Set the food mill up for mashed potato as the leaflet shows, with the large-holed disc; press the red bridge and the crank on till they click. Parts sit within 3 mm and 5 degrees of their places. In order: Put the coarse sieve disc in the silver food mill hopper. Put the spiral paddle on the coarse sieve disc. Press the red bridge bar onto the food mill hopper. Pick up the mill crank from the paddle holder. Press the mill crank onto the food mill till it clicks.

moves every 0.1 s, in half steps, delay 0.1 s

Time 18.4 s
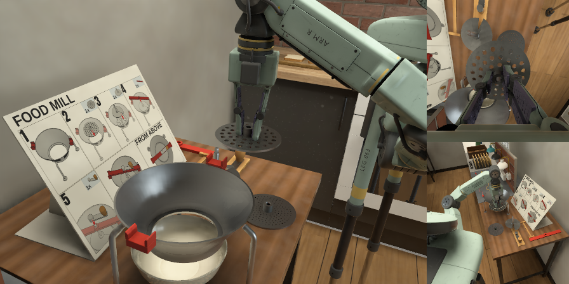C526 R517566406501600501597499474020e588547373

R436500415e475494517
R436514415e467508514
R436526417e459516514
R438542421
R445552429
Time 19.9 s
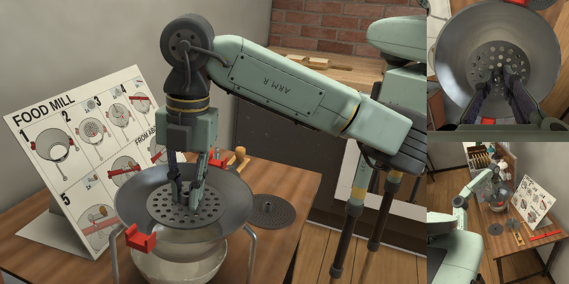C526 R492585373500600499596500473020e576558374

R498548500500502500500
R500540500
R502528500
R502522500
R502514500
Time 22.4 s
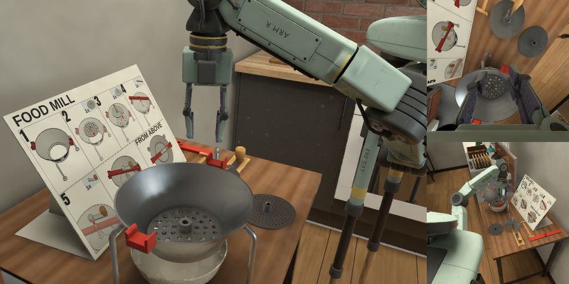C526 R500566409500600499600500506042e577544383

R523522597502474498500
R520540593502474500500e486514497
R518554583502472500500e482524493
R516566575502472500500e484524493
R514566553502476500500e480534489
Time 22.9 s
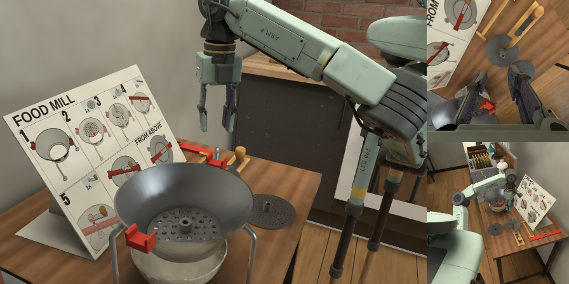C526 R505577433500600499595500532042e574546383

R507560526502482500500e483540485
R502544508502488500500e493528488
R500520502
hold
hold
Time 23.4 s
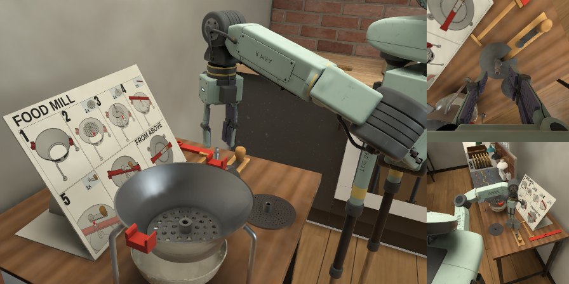C526 R506587437500600500591500541042e572551381

hold
R498516500
R498532500
R498548498
R498558498
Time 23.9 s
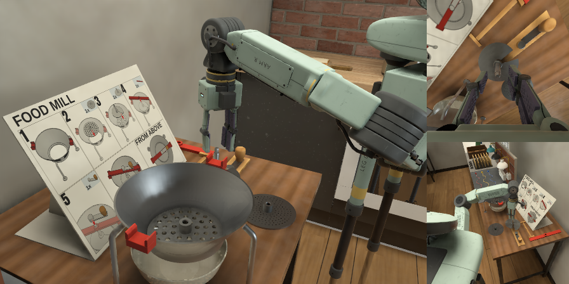C526 R506593437500600500591500541042e572554379

R500560500
R500554500500500500483
R500540500
R500526500
R500514500
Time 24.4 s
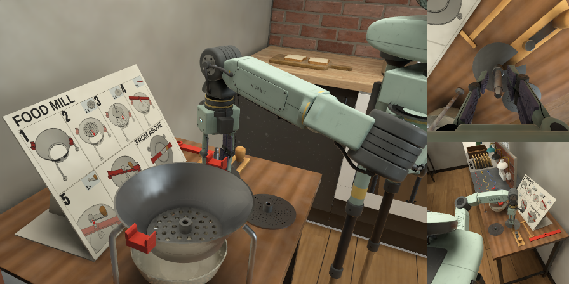C526 R506606437500600500591500541030e572560377

hold
hold
R500498500500500500475
hold
hold
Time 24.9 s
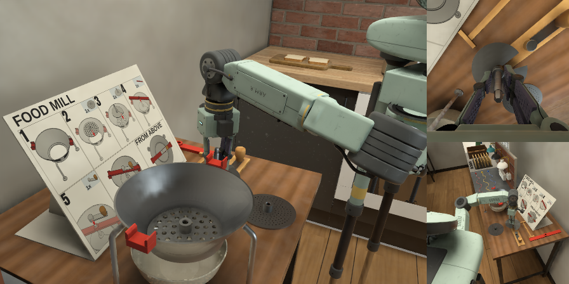C526 R506606437500600500591500541019e572560376

hold
hold
hold
hold
hold
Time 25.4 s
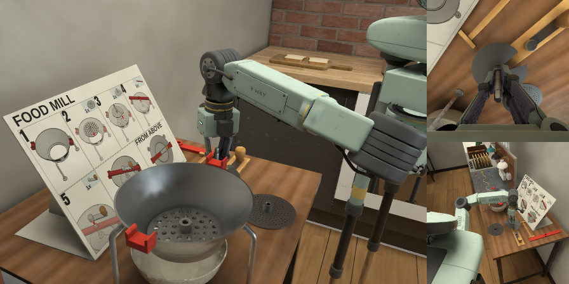C526 R506606437500600500591500541012e572560376

R500476500
R500450498
R498424490
R495406480
R493396470
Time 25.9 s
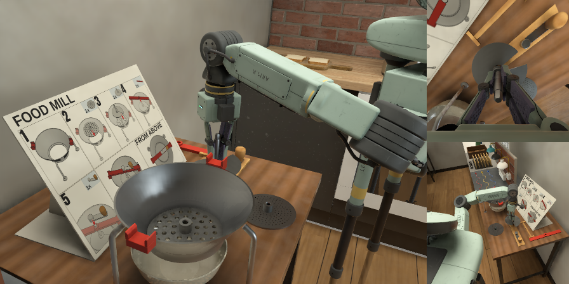C526 R505591434500600500591500541012e573554379

R492400464500502500500
R490408453
R487414441
R483430427498502500500
R480448413e508478510
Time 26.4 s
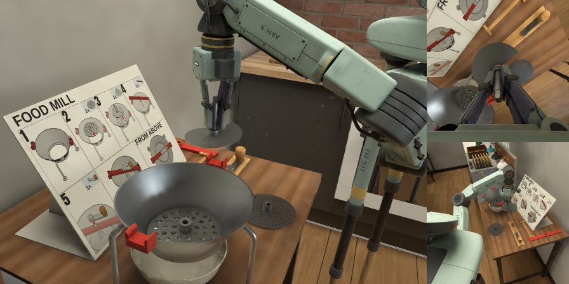C526 R502565417500600501592500539012e575545383

R478468405498502500500e514478507
R477482399e512482505
R477494395498502500500e506492504
R477506397e498500504
R475516399498502502500
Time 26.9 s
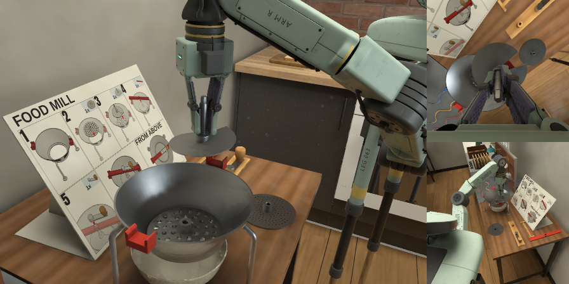C526 R496562392501600501593499538012e576542385

R477528403498502502500
R482552421
R487572445498502500500
R492574468
R497562482
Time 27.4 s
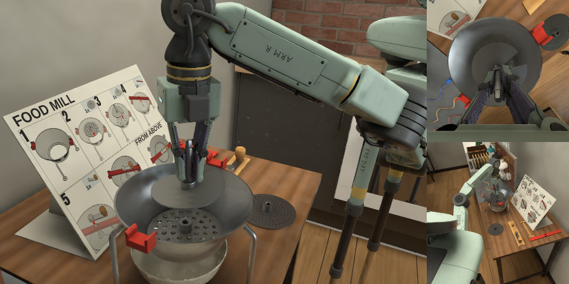C526 R492576374501600500593499536012e575550380

R498536492
hold
hold
hold
hold
R500508502
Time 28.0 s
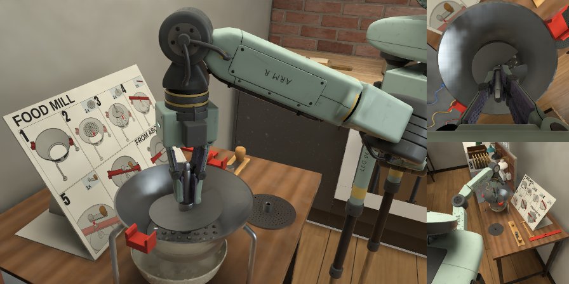C526 R492581373500600500593500536012e576552378

R500518502500502500500
R500520500500504500500
R500518500
R500516500
R502514500
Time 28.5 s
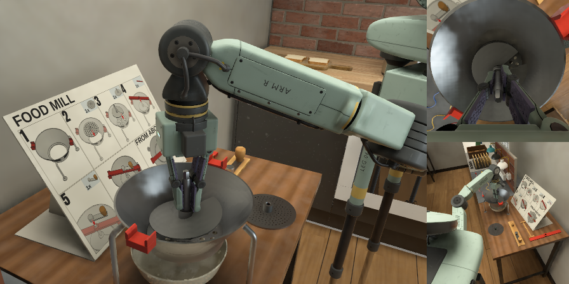C526 R492586373500600500594500535012e577554376

R502514500
R500512500
R500508500
hold
hold
R500504500500500500512
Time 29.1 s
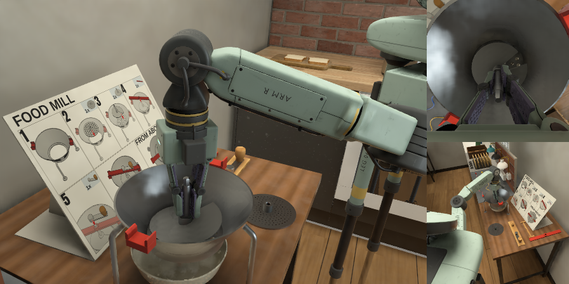C526 R492588373500600500594500535012e578555375

hold
hold
hold
hold
hold
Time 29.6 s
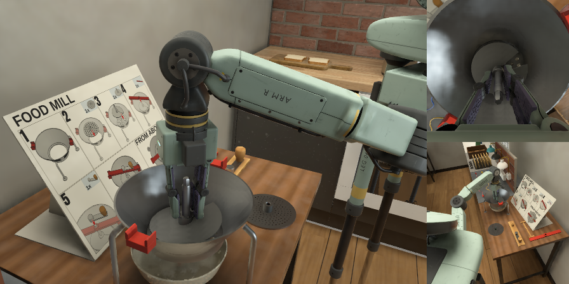C526 R492588373500600500594500535024e578556374

R500488502500500500520
R500466502
R499448514
R496438536
R493434558
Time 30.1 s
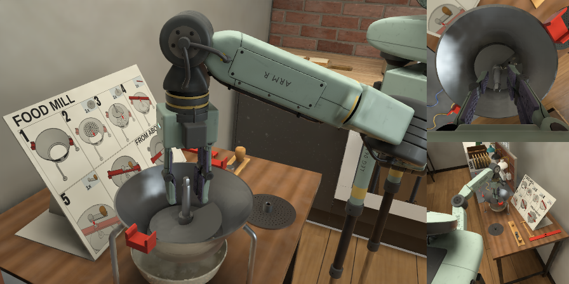C526 R491576378500600500594500535044e575551379

R492438576500498500500
R492446588500494500500
R490456590500490500500
R489464596500486500500
R489472602500484500500
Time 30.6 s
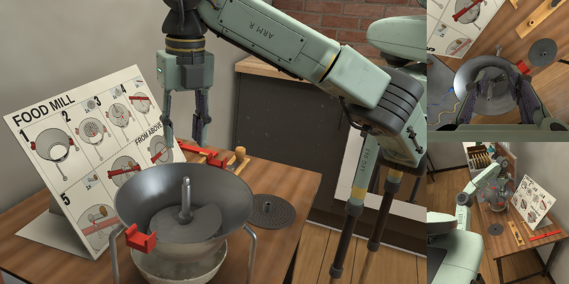C526 R489564400500600500591500541044e569543390

R489482600500484500500
R489490600502484500500e470496539
R489496602502484500500e468502539
R489498602500484500500e466502542
R489500604500484500500
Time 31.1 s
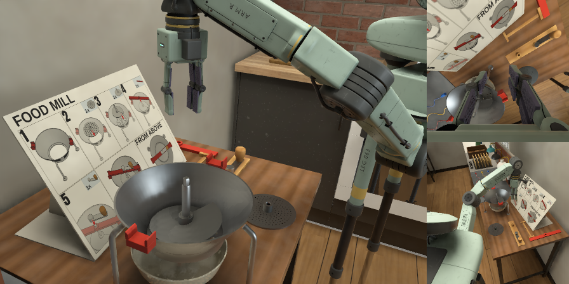C526 R486561428500600499583500555044e561542401

R489502604502484500500
R489502604502484500500
R489500602500484500500
R489500602500484500500e469506567
R489502606502484502500
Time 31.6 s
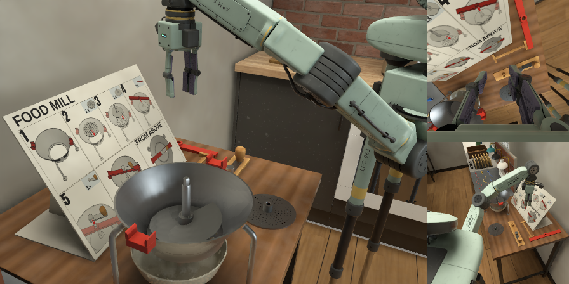C526 R482562460500600500573500568044e553542418

R487506602500486502500
R489512602500486500500
R489530596500484500500
R490552586500484500500
R493570572500484500500
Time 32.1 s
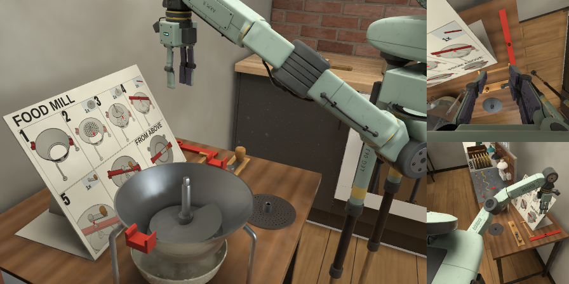C526 R480568483501600499563500578044e546545437

R493584554502484502500
R496594540502484502500
R497598528502484500500
R497598524502484500500
R497600520502484500500
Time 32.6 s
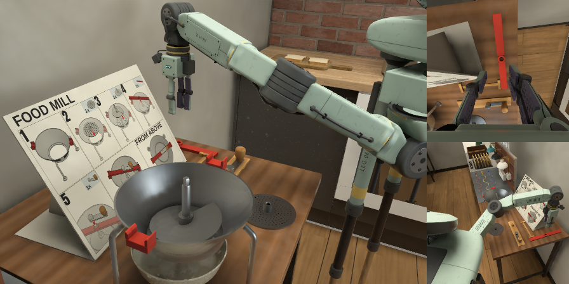C526 R478594494500600500550500586044e541555434

R497592516500486500500
R500576508500488500500
R502550504502492500500
R500520500
hold
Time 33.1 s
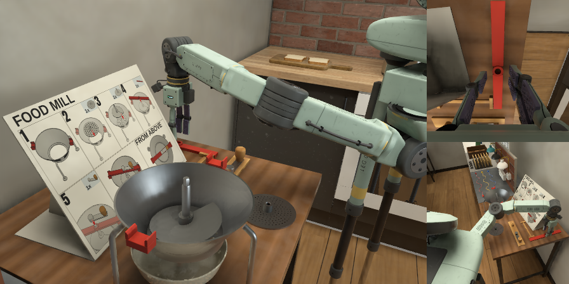C526 R478611497500600500542500591044e539562431

hold
R500518500
R500536500
R500540498
R500530500
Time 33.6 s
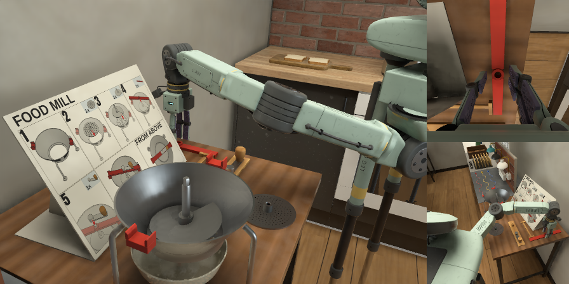C526 R478617497500600500542500591044e538565429

R500516502
R500506500
hold
R500500500500500500460
R500500500500500500460
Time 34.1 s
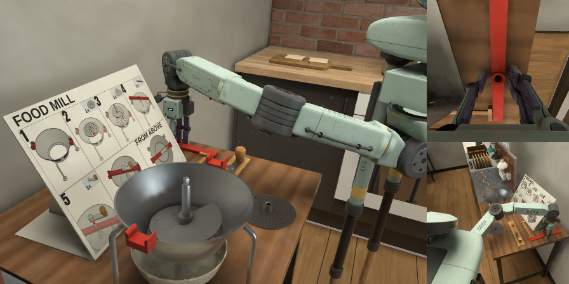C526 R478619497500600500542500591043e538566429

R500500500500500500460
R500500500500500500462
hold
hold
hold
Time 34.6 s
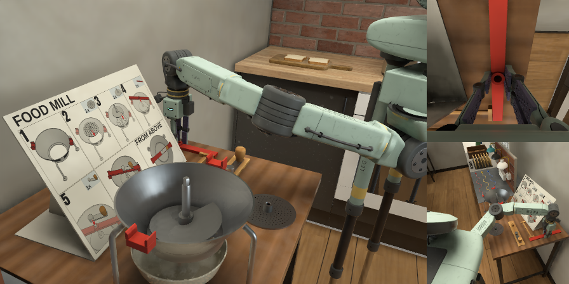C526 R478619497500600500542500591025e538566429

hold
hold
hold
R500476500
R502448498
R515426489
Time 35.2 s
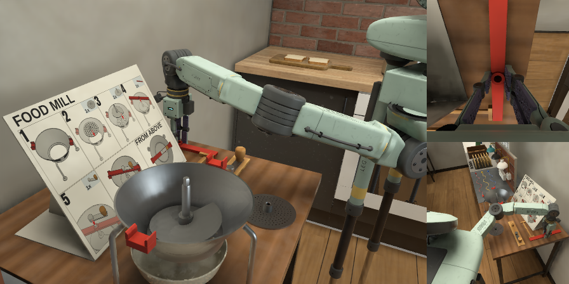C526 R478616497500600500542500591025e538563430

R527414475
R538412462
R548414454
R552422452
R554420451e530474451
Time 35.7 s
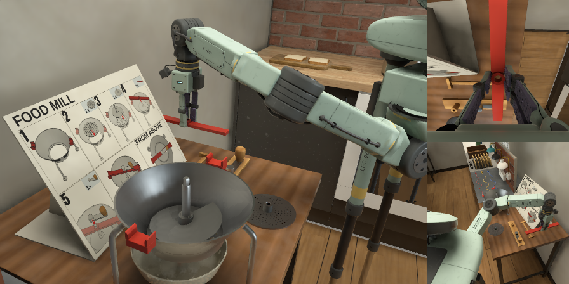C526 R488593488499600501542500591025e547551419

R554422449e528480453
R555426447e534472456
R553428440e540468454
R551432432498496498500e544472452
R546442420498482498500
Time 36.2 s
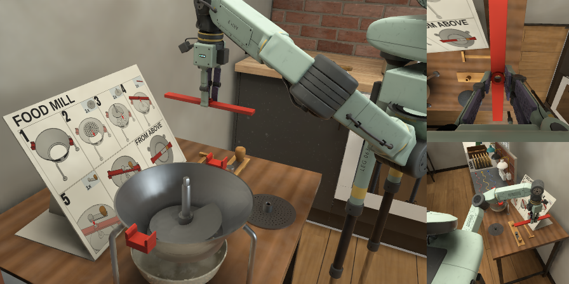C526 R503572473499600500542500591025e557544406

R538454410500468498500
R529470401500458498500
R519484395500452498500
R509494394500452498500
R501500390500452498500
